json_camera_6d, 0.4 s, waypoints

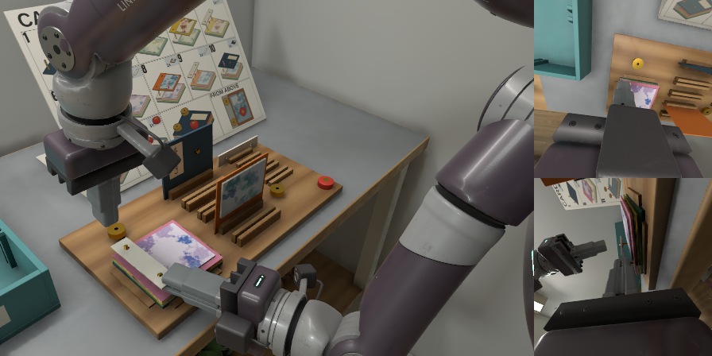R -106 120 505, -91 -25 34, -2 83 56, 2. L -198 41 520, -18 74 65, 66 -40 64, 0. Base. Camera 450, 7 -81 -59
{"right": {"position": [-0.106, 0.120, 0.505], "rotation": [0.418, -0.502, 0.757, -0.021, 0.828, 0.560], "gripper": 0.002}, "left": {"position": [-0.198, 0.041, 0.520], "rotation": [-0.732, -0.542, 0.412, 0.656, -0.400, 0.640], "gripper": 0.000}, "base": [0.000, 0.000, 0.000]}

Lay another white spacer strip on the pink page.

{"right": {"position": [-0.106, 0.122, 0.506], "rotation": [0.413, -0.560, 0.718, 0.065, 0.804, 0.591], "gripper": 0.000}, "left": {"position": [-0.197, 0.041, 0.520], "rotation": [-0.732, -0.542, 0.412, 0.656, -0.399, 0.641], "gripper": 0.000}, "base": [0.000, 0.000, 0.000]}
